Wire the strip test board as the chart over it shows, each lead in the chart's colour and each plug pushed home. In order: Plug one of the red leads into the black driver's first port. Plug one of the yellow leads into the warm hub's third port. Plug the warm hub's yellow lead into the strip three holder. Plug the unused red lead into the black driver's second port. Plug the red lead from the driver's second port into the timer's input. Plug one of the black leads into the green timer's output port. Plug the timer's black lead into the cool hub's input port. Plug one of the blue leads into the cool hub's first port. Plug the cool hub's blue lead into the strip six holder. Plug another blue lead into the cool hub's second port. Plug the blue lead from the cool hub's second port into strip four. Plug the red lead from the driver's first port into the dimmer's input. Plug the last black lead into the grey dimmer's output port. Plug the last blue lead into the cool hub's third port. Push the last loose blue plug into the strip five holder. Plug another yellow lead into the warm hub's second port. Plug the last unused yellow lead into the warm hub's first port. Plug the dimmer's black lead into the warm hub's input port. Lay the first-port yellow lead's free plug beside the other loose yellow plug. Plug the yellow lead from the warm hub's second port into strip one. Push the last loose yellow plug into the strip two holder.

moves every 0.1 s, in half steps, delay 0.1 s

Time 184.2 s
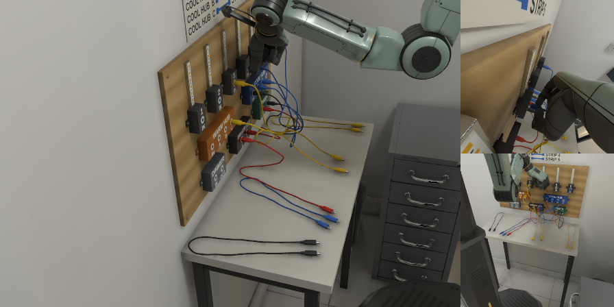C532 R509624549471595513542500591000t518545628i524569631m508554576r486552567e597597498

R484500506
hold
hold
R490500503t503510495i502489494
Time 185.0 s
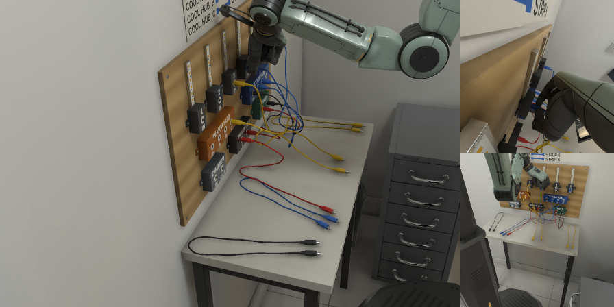C532 R508624549471595513542500591000t517544628i524569632m508554576r486552567e596597498

R502500498t501498500i500501500
R509498493498494500500t500494500i499505499m500500501r500500501
R519494486494488501500t502494500i499507499m500499506r500498505
R531492473492478499500t503496501m500498509r500499506
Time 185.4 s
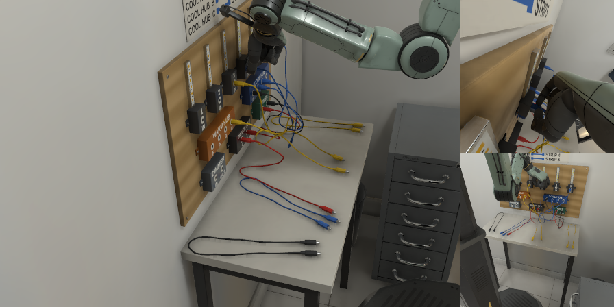C532 R508624548471595512540500592002t518541628i524572632m508554576r486552568e597598498

R542496460490466499500i500501500m500498509r500499506
R551506451488456497500m500500507r500499506
R557516448487450493500t501500500i500498500r500498505
R561528446487442491500r500498504
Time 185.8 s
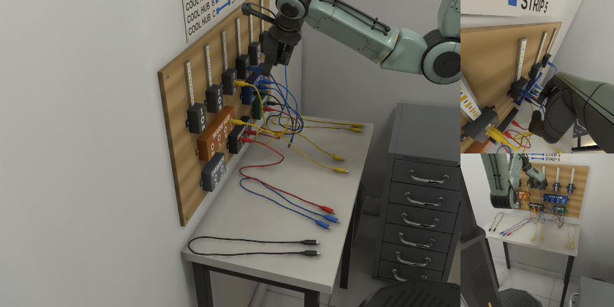C532 R517624539471596498516507598007t521537629i523576631m508551587r486550575e611601495

R561538442485438491500m500500502
R558546440483434492500
R554552440485432491500
R546558441485430491500
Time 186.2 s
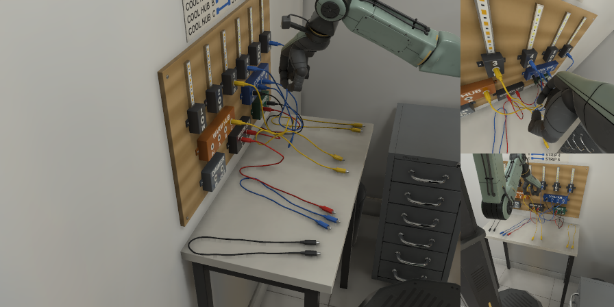C532 R530632526484596476471518594007t522537629i524575631m508552589r486548579e631602491

R537562444485428491500
R525564449485428493500
R517564452486430497500
R514564456486430501500
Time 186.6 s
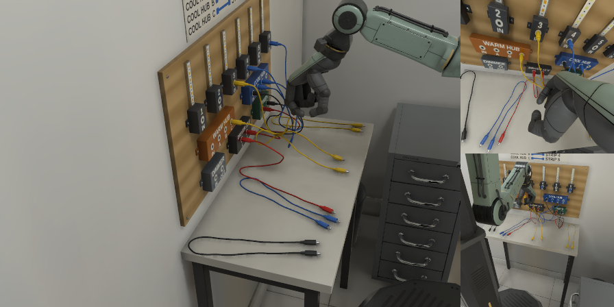C532 R540645513507593464428530563007t522537629i524575631m508552590r486548579e640601487

R510564459488430503500
R506564459488432505500
R504562461487432509500
R502562464487432511500
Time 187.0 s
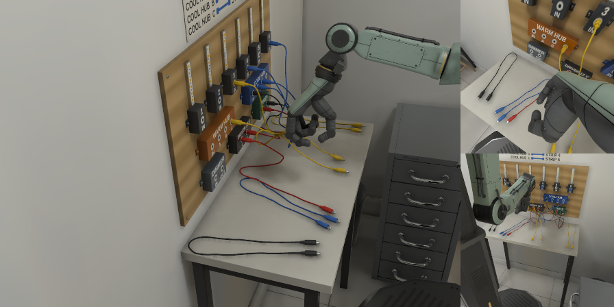C532 R543659503525590465406532514007t522537629i524575631m508552590r486548579e637601488

R501562466487432513500
R501564468485432514500
R501562470485432516500
R501562472486434518500
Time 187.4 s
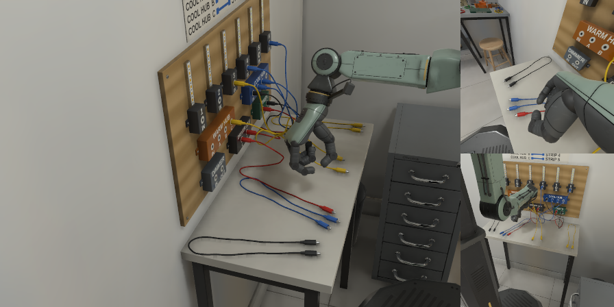C532 R544672495534590471410521462007t522537629i524575631m508552590r486548579e628602492

R500556476485442516500
R500550482485450514500
R499538490489464511500
R500528496493478507500
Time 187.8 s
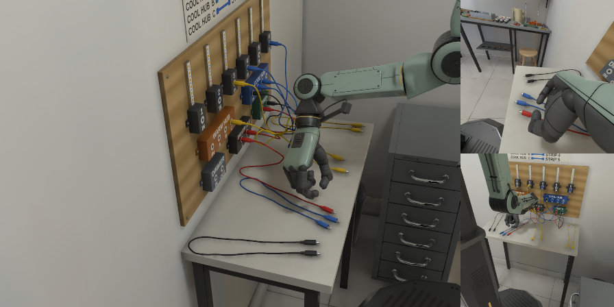C532 R545685490534591477435506424007t522537629i524575631m508552590r486548579e614601498

R500516500494488505500
hold
hold
hold
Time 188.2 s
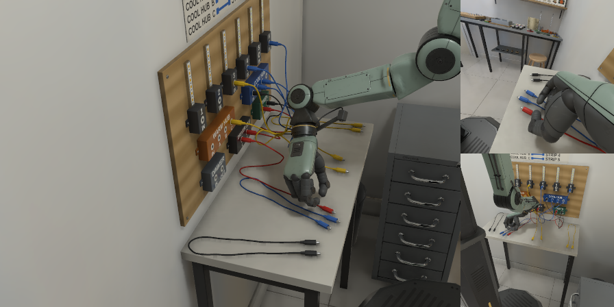C532 R545689489533591477444500417007t522537629i524575631m508552590r486548579e609600500

R502502500
R506506497502506498500
R514514497504512498500
R518522496504514498500
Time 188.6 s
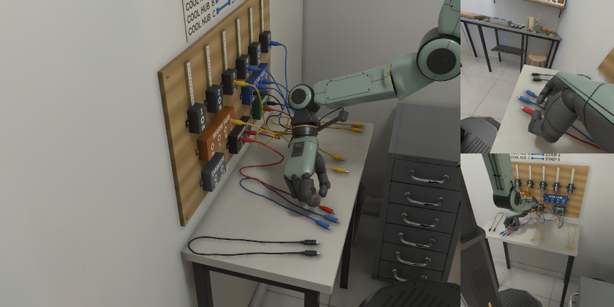C532 R545690489534591477442501418007t522537629i524575631m508552590r486548579e610600500

R518526494504514498500
R512524497
R504520498
R500510500500502500500
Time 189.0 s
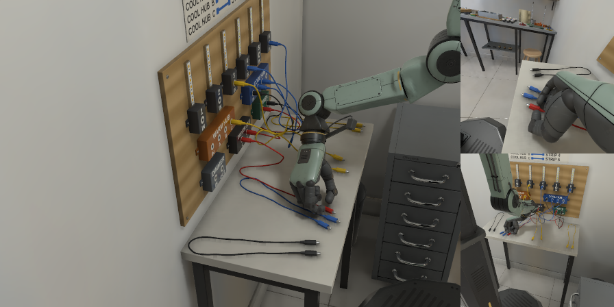C532 R549695488533591476435503424007t522537629i524575631m508552590r486548579e614601498

R500502500
R500502500
R500506500i500498500
Ri500498499
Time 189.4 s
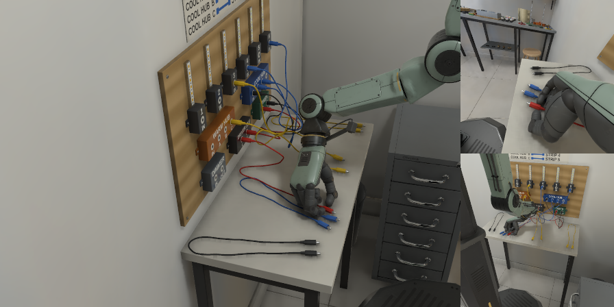C532 R548696488533591476435503424007t522537629i524575631m508552590r486548579e613601498

Rt501504498i501495498m500501498r500500498
Rt501508496i501492496m500499496r500500496
Rt501513494i502488494m500500496
R500502500t502517492i503485492m500500496r500500496
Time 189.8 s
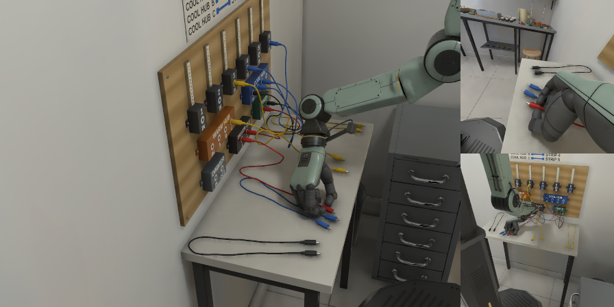C532 R548697488533591476435503424001t523541627i524570628m508552587r486548577e613601498

Rt501512495i502489495m500500496r500500497
Rt501508497i502491497m500500496r500500497
Rt501511496i502488495m500500496r500501497
Rt501513494i502486493m500500496r500501497
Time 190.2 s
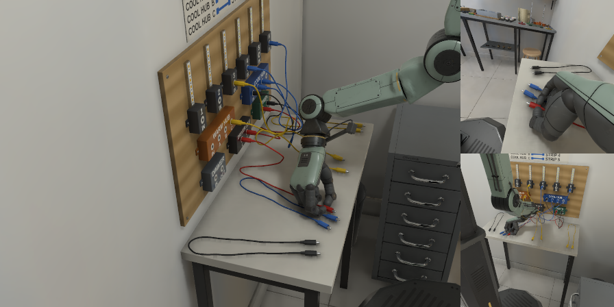C532 R548697488533591476435503424000t523544626i525569629m508552582r486548573e613601499

R502500500t502516492i503484491m500500496r500501497
R502496500t502518491i504482490m500501497r500501497
R500488500r500501498
R500476500t502515493i503484492m500501498r500501498
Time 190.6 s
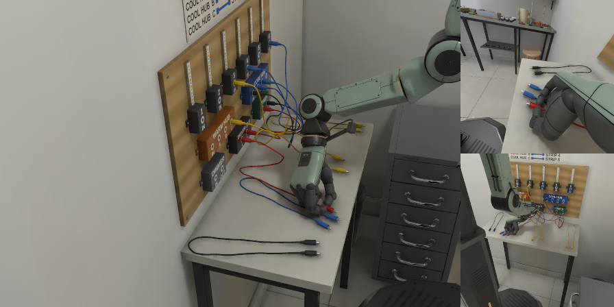C532 R548696488533591476435503424000t523544627i524568630m508552577r486550569e613601498

R502470500t501512495i502488494m500501498r500501498
R502474500t501508496i502491495m500501498r500502499
R500480500
Rt501509496i502491495
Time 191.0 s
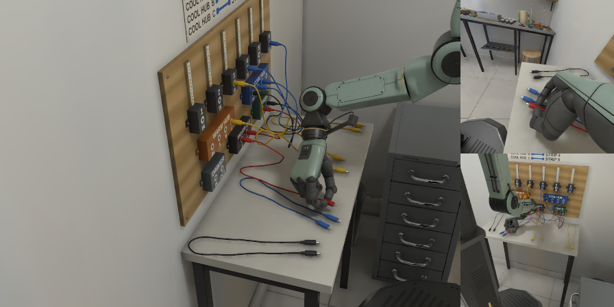C532 R549691488533591476435503424000t522544628i524568631m508554575r486551567e617601497

R500498500m500500501
hold
hold
R500492498502504500500
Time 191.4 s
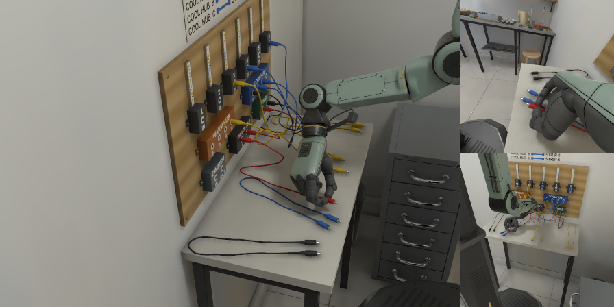C532 R548689488533591476435503424000t523544628i525568631m508554575r486552567e617601497

R498486496504512498500
R497480494508522495500
R493472493509530493500t501510495i501490494
R491468489511540491500
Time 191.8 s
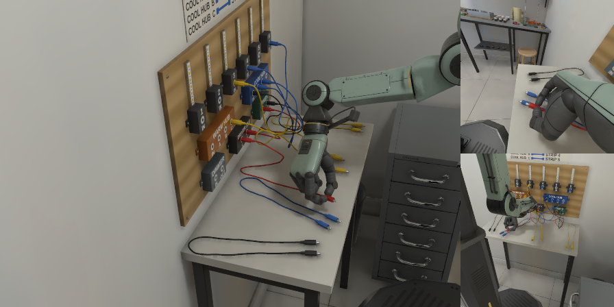C532 R548687488532591476428507431000t523544628i525568631m508554575r486552567e621602495

R487468489513548489500t502512494i503488493
R483470490513550489500t502514493i503486492
R479472490513552489500t502517491i503484490
R475476492511552489500t502519489i502482488
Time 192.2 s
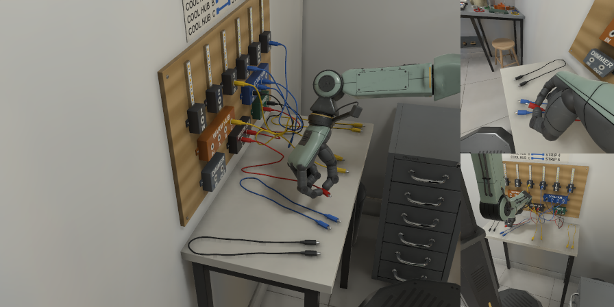C532 R545680485531591474410519460000t523544628i526568631m508554575r486552567e632602491

R475482492509550491500t503520488i502481487
R475484492509550493500
R473486495509550493500i504481488
R471488495507550493500
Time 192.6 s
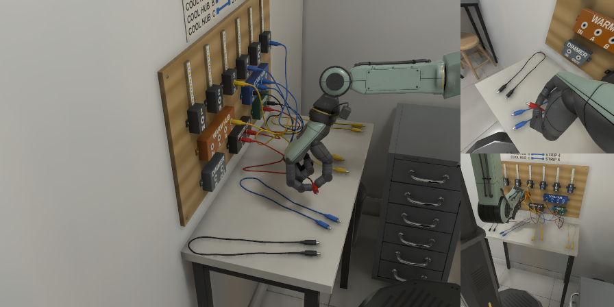C532 R539675483527591469404528499000t522544628i525568631m508554575r486552567e637601491

R469488495508550495500
R469490495508550497500
R469492495508550499500
R469494495508550501500
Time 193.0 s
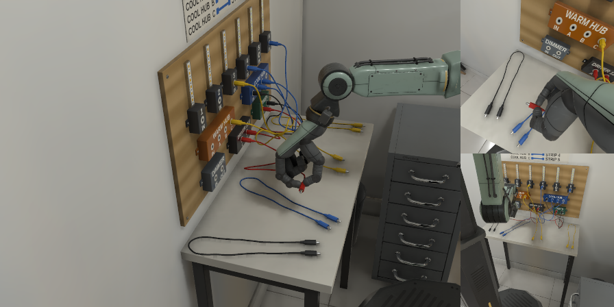C532 R532673482519592466412531537000t522544628i524568631m508554575r486552567e636601492

R467494495508552503500
R465494493508554503500
R463496494509554505500
R463496496509554507500
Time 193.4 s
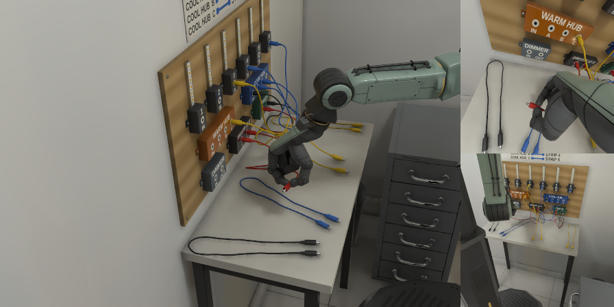C532 R525671481504594467434527570000t522544628i524568631m508554575r486552567e631602493

R463496496509554507500
R457498496509558509500
R454498499511560509500
R450498499511560509500
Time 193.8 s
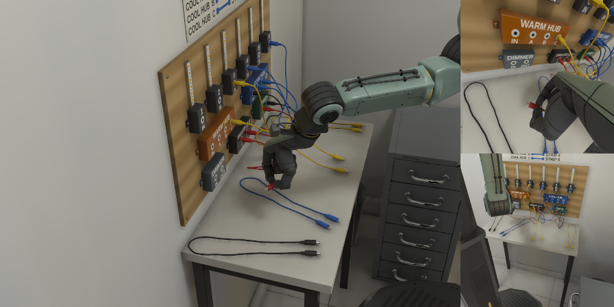C532 R515671481485596476468518593000t522544628i524568631m508554575r486552567e620602491

R446498501509560511500
R444498506509556509500
R444498508507550507500
R451496509505542506500
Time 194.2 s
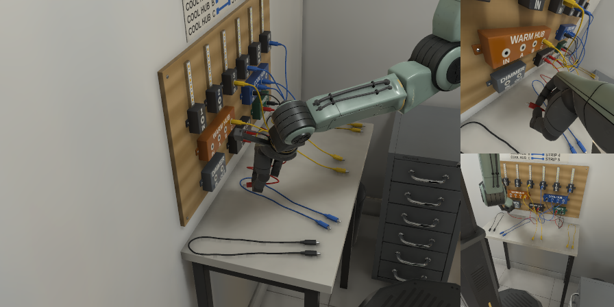C532 R503671482471595494510510599000t522544628i524568631m508554575r486552567e600598483

R457496510502534504500
R467496507500526502500
R479496506500516502500
R490498503500508500500t503518489i504482488
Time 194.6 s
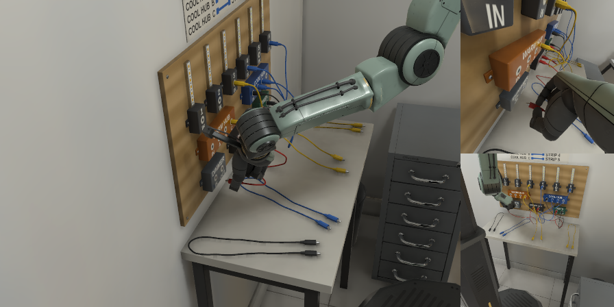C532 R493670484467594504537509593000t522544628i524568631m508554575r486552567e583591478

Rt502514492i503486491m500500499
R500498500t502510495i502490494r500500499
Rt502509496i502491495
hold
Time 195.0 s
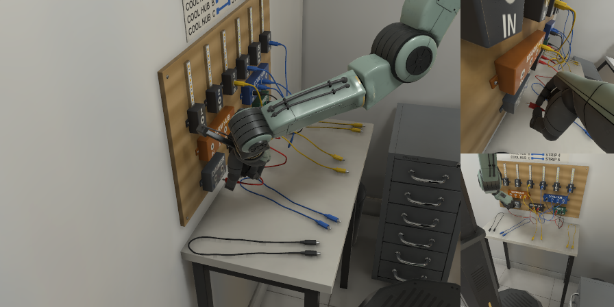C532 R492670485467594505540509591000t522544628i524568631m508554575r486552567e580590478

Rm500500501r500500501
R496500502500500502500
R490500505502500504500
R488500505502500504500
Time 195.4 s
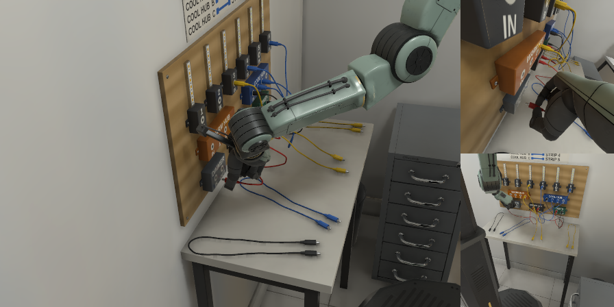C532 R491670485467594505540509591000t523544628i525568631m508554575r486552567e580590478

R492500503
R492500503500500502500
R488500505
R486500505
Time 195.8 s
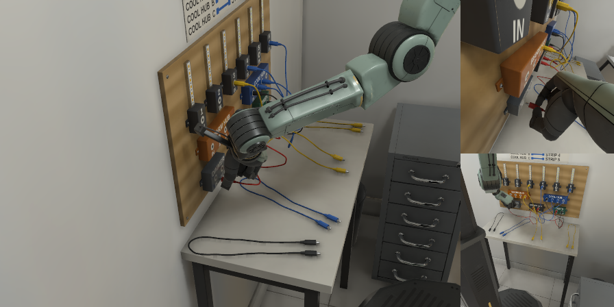C532 R489670486465593506540509591000t523544628i525568631m508554575r486552567e579589477

R486498505
R486498503t501510495i501490495
R484498504t502512493i502488493
R484498506t503514493i503486492
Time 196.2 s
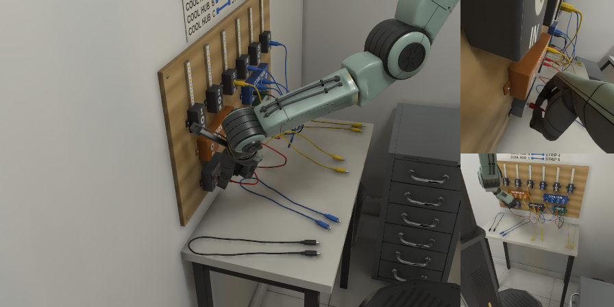C532 R487670487465593507540508591000t522544628i524568631m508554575r486552567e576587477

R484498506t503516491i503484490
R482498506t504518490i503482489
R480496504t505519489i501480487
R480496504
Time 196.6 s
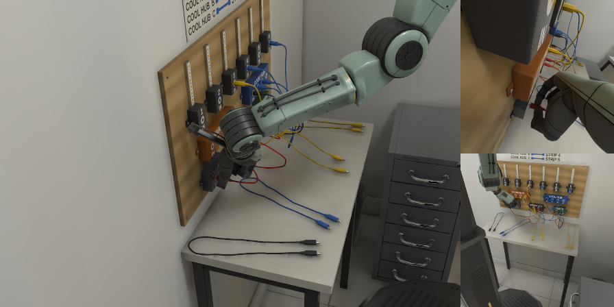C532 R486670488465593507540508591000t520545628i527568631m508554575r486552567e575587477

R480498504t507519489
hold
hold
hold
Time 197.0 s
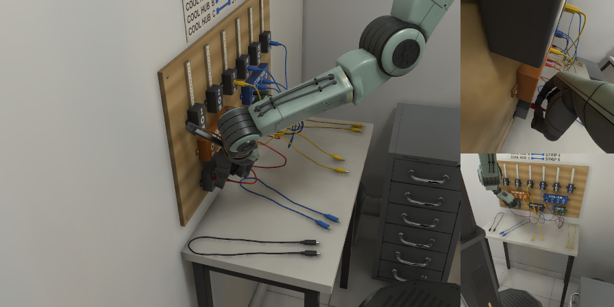C532 R485670488465593507540508591000t520545628i526568631m508554575r486552567e573586477

R490498501t506516492i502484490
R494498501t502506497i500493496
Rt500499500i501500500
R496500500i501500500
Rt500499500i500501500
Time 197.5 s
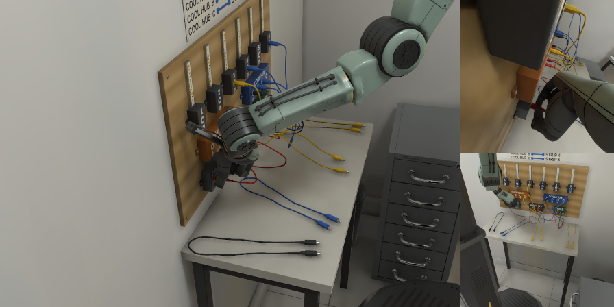C532 R485670488465593507540509591000t519545628i525568631m508554575r486552567e574586477

R500500500i500501500
R506498495500496500500t500497500i500503500
R513496493500492500500t501493501i499507500m500499503r500499503
R525492487500482500500t502494501i499507499m500499507r500497507
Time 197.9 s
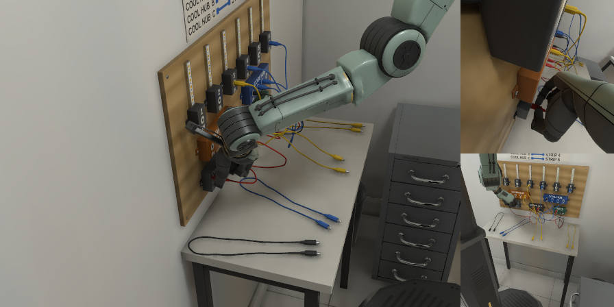C532 R485669488464593506539509592001t519543628i526571632m508554575r486552567e575587477

R534490481500472498500t502497501i498503499m500500507r500497508
R540490478500462496500t502500500m500500507r500498508
R544492476499452494500i499498500m500500507
R546496473499442490500m500499506r500500503
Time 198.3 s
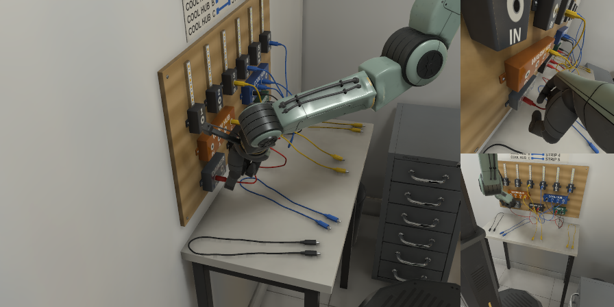C532 R491667483466594499520509598008t521537629i524576630m508553583r486549576e589594480

R546500473499436488500i500499500m500500503r500500502
R546502475497432488500m500500501
R546502475497432488500m500500501
R542504476497432488500
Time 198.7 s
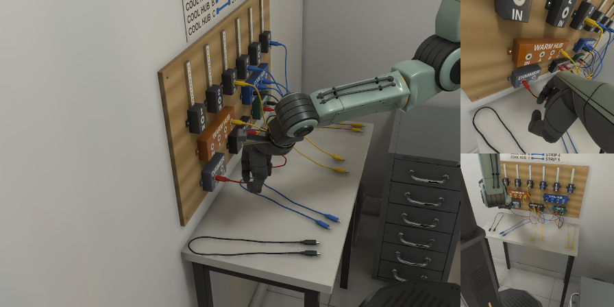C532 R502667477478596484473510596007t522538628i524575631m508553589r486549579e607600486

R538506478495434488500
R534506481495436488500
R532508481495438490500
R530508481495438492500
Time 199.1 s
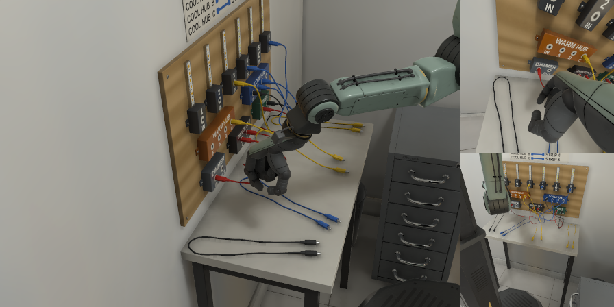C532 R512668471498597475431517571007t522538628i524575631m508552590r486549580e619601491

R526510481495440494500
R522510480495440494500
R522512482493440495500
R518512482494440497500
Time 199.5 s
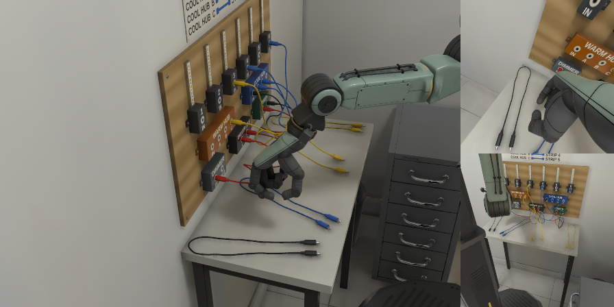C532 R518670467515596476408522532007t522538628i524575631m508552590r486549580e623602492

R516512482494440497500
R517514484494440499500
R515516484492440501500
R512516483492440501500
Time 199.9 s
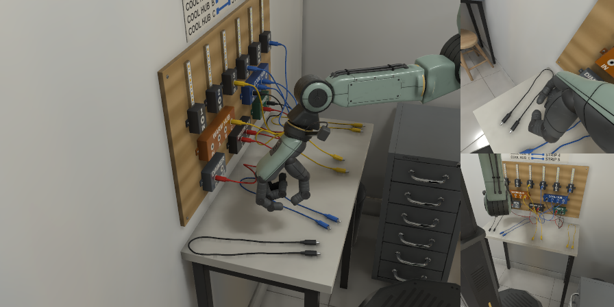C532 R523673463527595482404525486007t522538628i524575631m508552590r486549580e621602492

R513516485490438501500
R511518487488436503500
R511522489488436503500
R509524489486434503500
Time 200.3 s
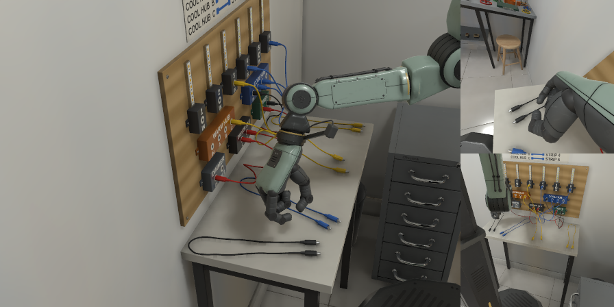C532 R526677460532594489421520442007t522538628i524575631m508552590r486549580e613601492

R507524489484434504500
R503526494484438506500
R502530498484444506500
R502530500486454503500
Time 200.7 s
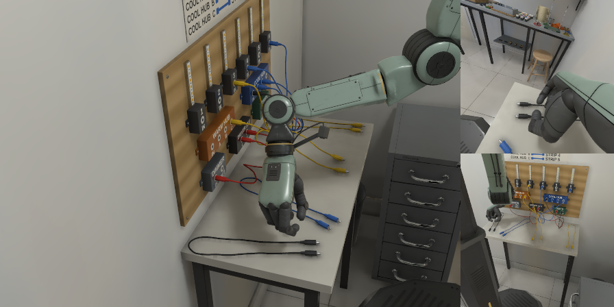C532 R527682458532595495458509410007t522538628i524575631m508552590r486549580e599598492

R500526500490462503500
R498518502494474503500
R498512502496486500500
R500508502498494500500
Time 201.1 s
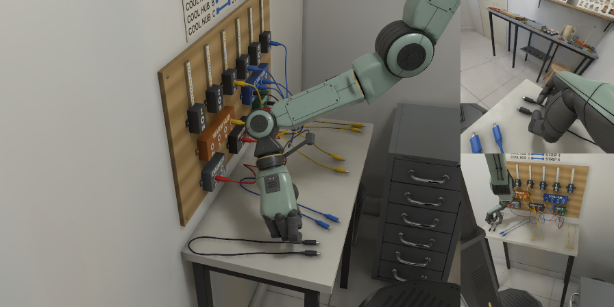C532 R527688458530595497486501401007t522538628i524575631m508552590r486549580e584593492

hold
hold
hold
R510504501502498500500
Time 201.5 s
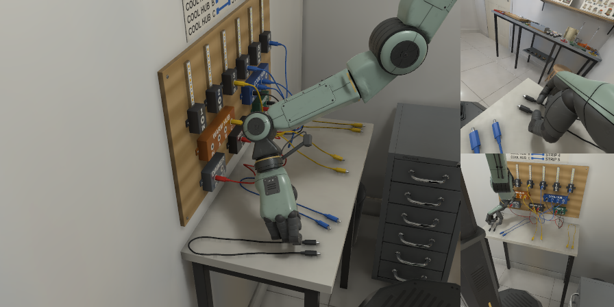C532 R527689458530595497489500401007t522538628i524575631m508552590r486549580e582592492

R518512502504494500500
R524520504504494500500
R522522504504494500500
R516520502
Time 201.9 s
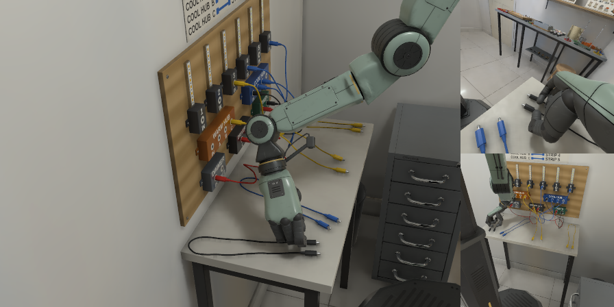C532 R531691459531595500492502400007t522538628i524575631m508552590r486549580e583592492

R506516503502498500500
R501512514502492500500
R500512524502486500500
R502516518502488500500
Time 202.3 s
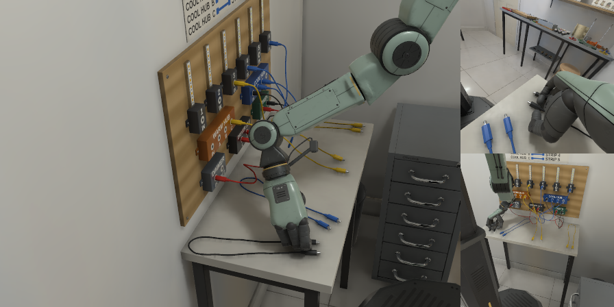C532 R533694460531595502496503400006t522538628i524575630m508552590r486549580e581592492

R499512506t500501500i500499501
Ri500499500
R502502502t501504498i501496498m500500498r500500498
R502502502t501509496i501492496m500499496r500500496
